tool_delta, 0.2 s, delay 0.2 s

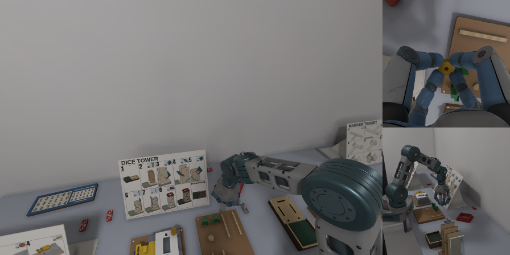R 155 682 346, 1 100 1, -40 1 -91, 20, tips 0 -19 156, 20 0 156, 0 20 156, -20 0 157. Base. Camera 778, 0 58 81, 100 0 0

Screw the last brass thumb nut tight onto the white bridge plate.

R466581489499499444485t500507497i489500495m500489495r511500495
